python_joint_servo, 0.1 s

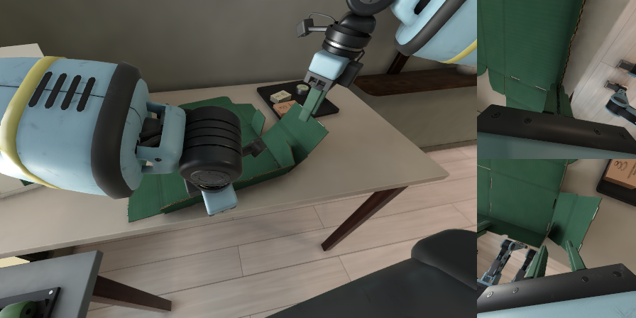R joints 144 55 -90 102 107 -95 15, 521 -275 163, 4 14 -99, 56 -82 -9, 36. L joints 145 6 -105 110 85 -78 19, 453 -34 49, 32 2 -95, -94 -7 -32, 2. Torso joints 256. Base. Head -17 48. Camera 234 -23 395, 64 -20 -74, -29 -96 0
right.servo_j([2.507, 0.965, -1.564, 1.786, 1.863, -1.651, 0.261])
right.gripper.move(0.036)
left.servo_j([2.529, 0.102, -1.826, 1.923, 1.490, -1.353, 0.325])
left.gripper.move(0.002)
torso.move(0.256)
base.move(0.000, 0.000, 0.000)
head.move(-0.298, 0.839)

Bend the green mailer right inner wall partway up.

right.servo_j([2.490, 0.976, -1.547, 1.934, 1.787, -1.630, 0.117])
left.servo_j([2.524, 0.107, -1.827, 1.924, 1.489, -1.345, 0.321])
left.gripper.move(0.000)
head.move(-0.299, 0.837)
